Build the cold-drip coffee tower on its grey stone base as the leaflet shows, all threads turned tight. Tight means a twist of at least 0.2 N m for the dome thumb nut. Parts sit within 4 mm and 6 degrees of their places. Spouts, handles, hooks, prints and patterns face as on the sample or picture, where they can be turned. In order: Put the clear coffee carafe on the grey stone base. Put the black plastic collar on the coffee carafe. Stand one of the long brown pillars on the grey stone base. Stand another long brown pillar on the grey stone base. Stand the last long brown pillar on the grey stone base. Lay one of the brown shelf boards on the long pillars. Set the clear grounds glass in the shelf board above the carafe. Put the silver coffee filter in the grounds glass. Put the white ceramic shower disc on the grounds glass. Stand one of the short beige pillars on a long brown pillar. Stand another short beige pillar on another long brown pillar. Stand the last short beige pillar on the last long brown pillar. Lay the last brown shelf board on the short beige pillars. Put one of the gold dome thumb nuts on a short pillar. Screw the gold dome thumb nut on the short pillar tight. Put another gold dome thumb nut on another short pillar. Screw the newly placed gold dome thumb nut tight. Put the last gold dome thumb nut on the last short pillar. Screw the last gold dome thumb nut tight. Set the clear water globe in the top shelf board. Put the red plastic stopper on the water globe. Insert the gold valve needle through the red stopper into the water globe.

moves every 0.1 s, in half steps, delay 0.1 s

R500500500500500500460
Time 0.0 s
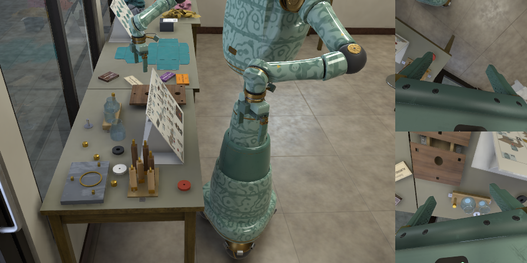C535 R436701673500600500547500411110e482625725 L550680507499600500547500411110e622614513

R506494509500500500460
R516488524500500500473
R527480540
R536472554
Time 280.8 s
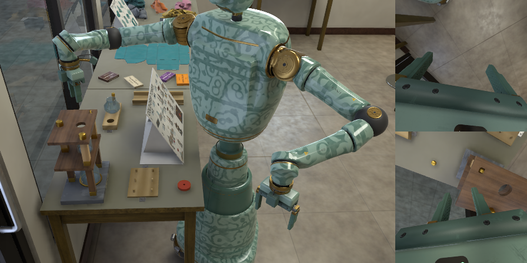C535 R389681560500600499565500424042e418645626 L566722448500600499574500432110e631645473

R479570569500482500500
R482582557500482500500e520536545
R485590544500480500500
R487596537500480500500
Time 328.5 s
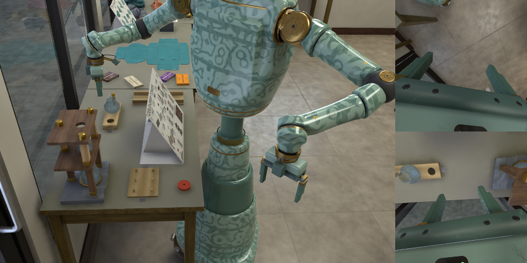C535 R402697602499600499523500403066e450646660 L566692448500600499574500433110e631617474

R498548592501488498500e553514537
R498546592500488500500e551514531
R499546593502488501500e550514526
R499546593502488501500
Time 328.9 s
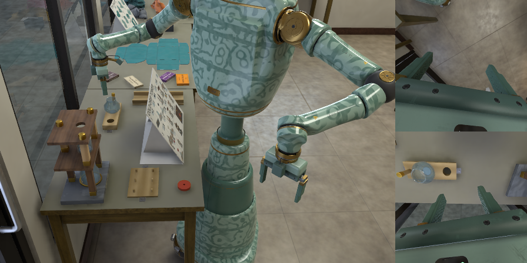C535 R402708623500600499532500405066e461649667 L566693449500600499574500432110e631618474

R498548592500490500500
R498550592500490500500
R498550588502490501500
R499556574502490501500
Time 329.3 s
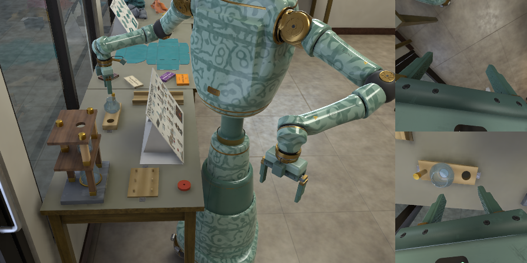C535 R401718643500600499540500408066e468651670 L566693448500600499574500432110e631617474

R500558558500492500500
R498548534500496500500
R498534511502498501500
R500518500502498501500
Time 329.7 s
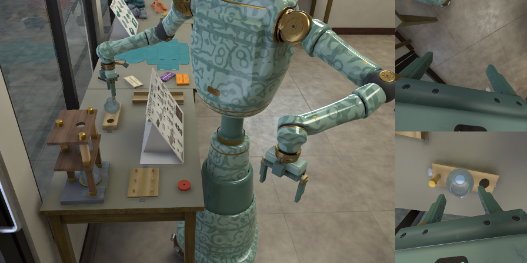C535 R401729654500600500544500410066e469653668 L566693449500600499574500433110e631617474

hold
hold
R494520499500498500500
R489538498
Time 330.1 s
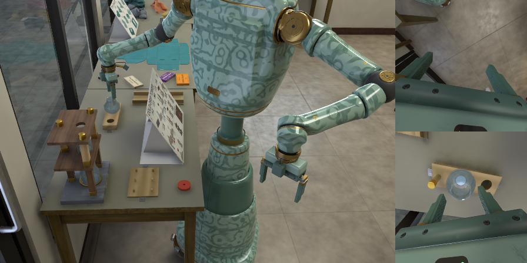C535 R401731654499600500545500411066e468654667 L566693449500600499574500432110e631617474

R492542498498498499500
R497534498
R501520498
hold
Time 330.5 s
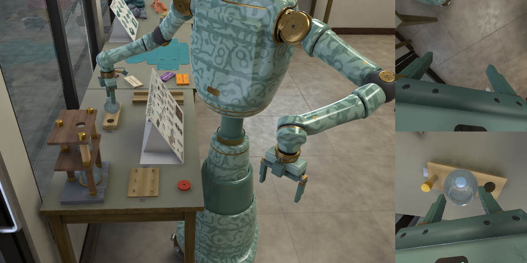C535 R399739654500600499546499411066e466657662 L566693448500600499574500432110e631618474

hold
hold
hold
hold
R500498500500500500460
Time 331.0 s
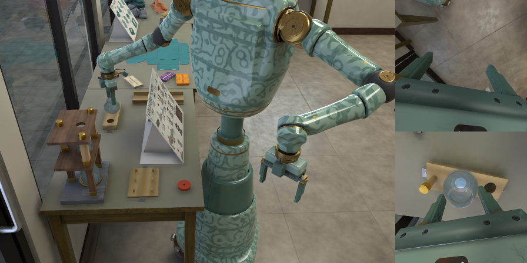C535 R399740654500600500546500411066e466657662 L566693448500600499574500433110e631617474

R500500500500500500460
R500500500500500500460
R500500500500500500490
R500494500500500500490
R500482500500500500490
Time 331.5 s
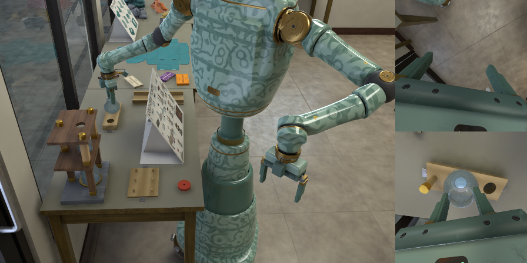C535 R399739654500600499546499411049e466656663 L566693448500600499574500433110e631618474

R498462499
R499446497500502500500
R497430486500506500500e504482521
R490418466500510500500e495482516
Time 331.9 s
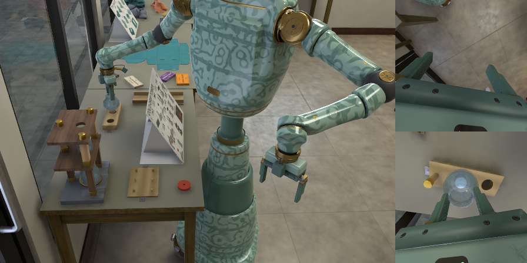C535 R399730653500600500545500411049e467653667 L566693449500600499574500432110e631617474

R485414448501514498500
R482418437501516498500
R481422432500516500500
R479422431500516500500
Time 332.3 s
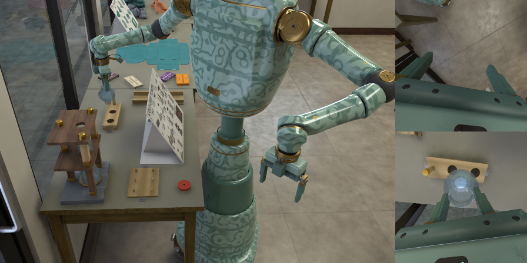C535 R396713642500600501536501407049e461648669 L566693448500600499574500433110e631617474

R480420429498518499500
R480420429498518499500
R480422429500518500500e444460485
R480422429500520500500e443456479
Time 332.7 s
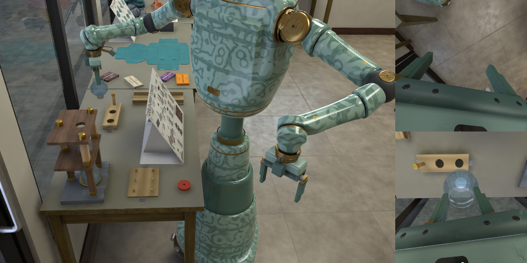C535 R392696627500600500523500403049e450639667 L566693449500600499574500432110e631618474

R480420429500520500500
R480420429497518501500
R480422429497518501500e446450465
R481424427500520500500e449464453
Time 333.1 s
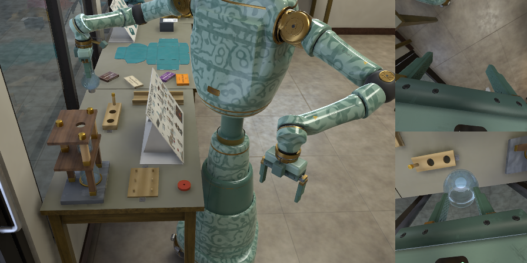C535 R387680611500600500509500400049e437628661 L566693448500600499574500432110e631617474

R484428422500520500500e454480441
R488436416499520502500e459494433
R494444410497520501500e463498426
R500452404497520501500e466500421
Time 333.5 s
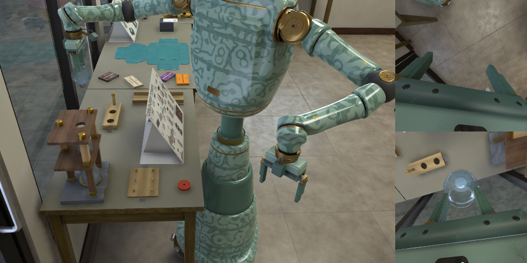C535 R385667597500600501495501400049e430625651 L566693448500600499574500432110e631617474

R505462400499518502500
R511476397499518502500
R514484396497518501500
R519492397498518499500
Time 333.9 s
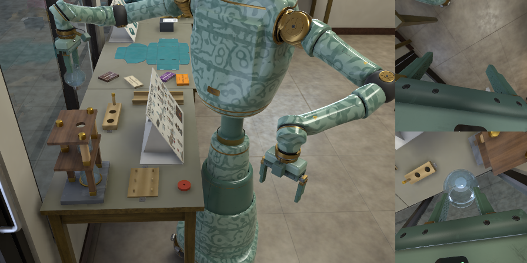C535 R385659575500600501481501402049e423625633 L566693448500600499574500432110e631618474

R522496399500518500500
R523498397499518502500
R521498396497516501500
R522502399498516499500
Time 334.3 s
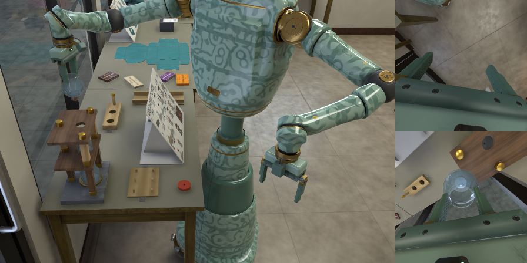C535 R390658553501600501468501405049e421624614 L566693448500600499574500432110e631618474

R520512409500514500500
R518524424499512502500
R512532449497508501500
R505532477497504501500
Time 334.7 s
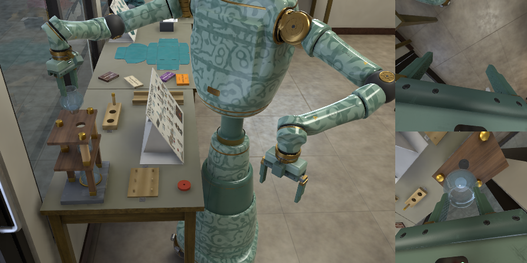C535 R394662531501600501457501410049e425624593 L566693448500600499574500432110e631618474

R502524497
hold
hold
hold
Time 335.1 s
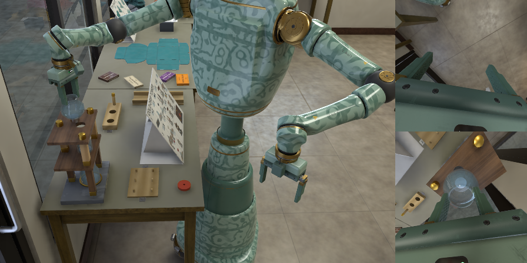C535 R394666530500600500456500410049e426626593 L566693449500600499574500432110e631618474

hold
R503500499
R508502498
R511502497
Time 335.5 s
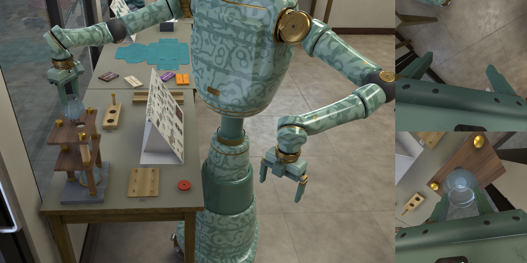C535 R395666529500600500456500410049e426626593 L566693448500600499574500433110e631617474

R511500497
R511500497
R509502496
R509502496
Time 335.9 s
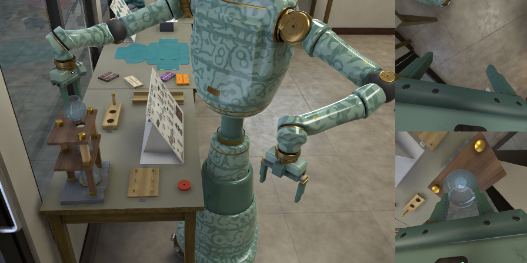C535 R397667529500600500456500410049e426626593 L566693448500600499574500433110e631617474

R511502497
R511502497497502501500
R508504498
R505506499500500500500
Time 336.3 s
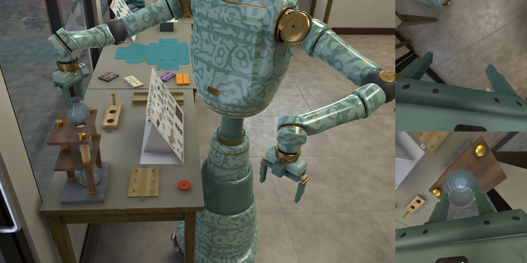C535 R399668528500600499456499410049e427628594 L566693448500600499574500432110e631618474

R503508499
R500508500
R500508500
R502510501
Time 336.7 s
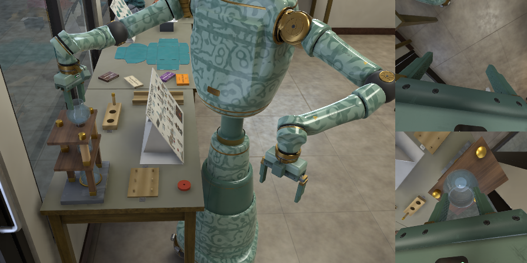C535 R399670527500600499456499410049e427628593 L566693448500600499574500432110e631618474

R502510501
R500508500
R500508500
R500508500
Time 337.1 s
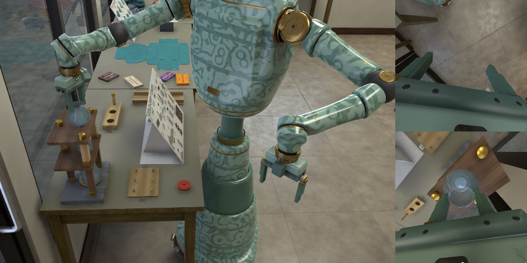C535 R399672527500600499456499410049e427629593 L566693448500600499574500432110e631618474

R501508503
R501510503
R499510502
R500498500
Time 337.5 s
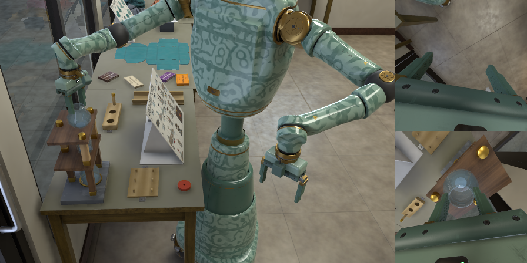C535 R399674527500600499456499410049e428630593 L566693448500600499574500432110e631617474

hold
hold
hold
hold
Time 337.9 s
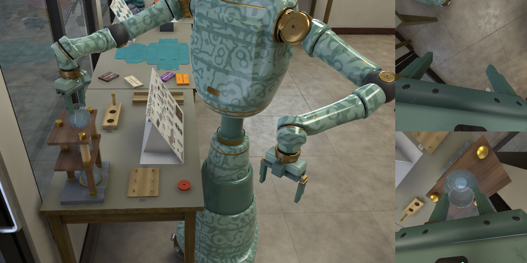C535 R399674527500600499456499410049e428630593 L566693448500600499574500432110e631618474

hold
R500500500500500500521
hold
hold
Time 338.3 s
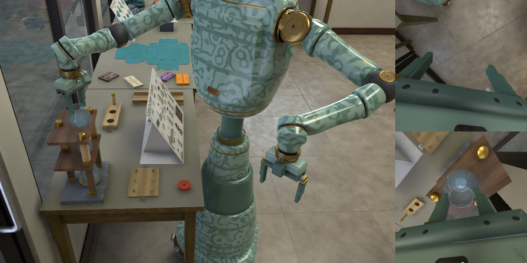C535 R399674527500600499456499410066e428630593 L566693448500600499574500432110e631617474

R501498503
hold
R502488501
R502474501
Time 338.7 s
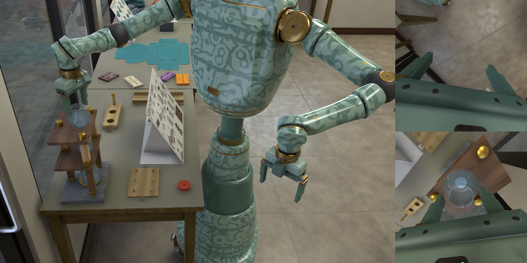C535 R399674527500600499456499410070e428630593 L566693448500600499574500433110e631618474

R507458500500494500500
R514450499500486500500
R532468501500480500500
R551496501500476500500
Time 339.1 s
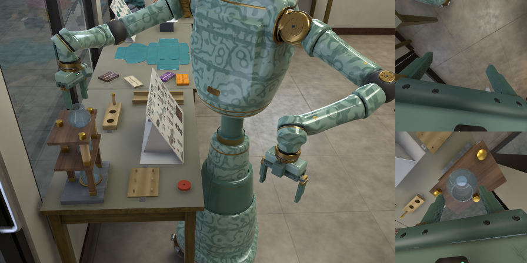C535 R401666527500600499460499408070e426627594 L566693448500600499574500433110e631618474

R568530499500470500500
R579554497500462500500
R582570496501456498500e526560507
R582574496501454498500e533564504
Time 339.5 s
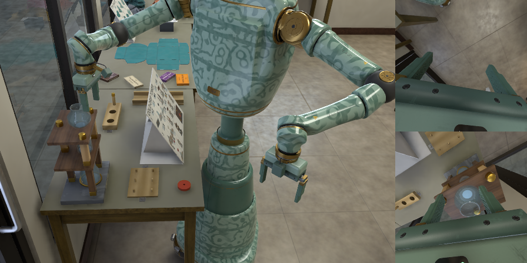C535 R417673527500600499486499401070e429635597 L566693448500600499574500433110e631618474

R581576498500452500500
R579576497500450500500
R579576497500450500500
R580576495500450500500
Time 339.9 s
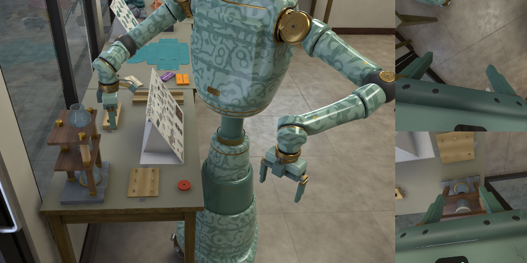C535 R434690526500600499523499403070e437648597 L566693448500600499574500432110e631618474

R579574497500448500500
R579574497500448500500
R581576498500448500500
R581576498500448500500
